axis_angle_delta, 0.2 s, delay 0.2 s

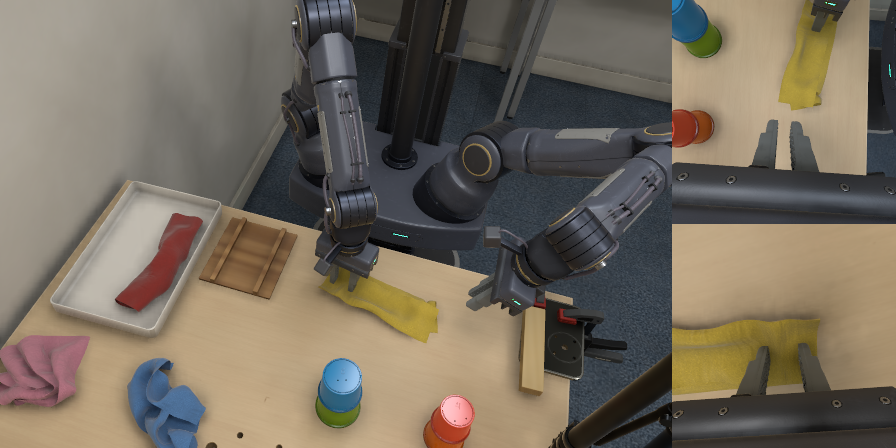R 387 -16 14, 0 -1 -100, -16 -99 1, 30. L 450 226 170, 0 -43 -90, -100 0 0, 13. Base. Camera 1049 124 988, -63 -16 -76, -31 95 6

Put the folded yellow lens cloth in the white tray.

right position: 0.0 0.0 -0.3; rotation: 0.99 -0.12 -0.01 0.4; gripper: 2.3
left position: 0.0 0.0 0.0
base: 0.0 0.0 0.0
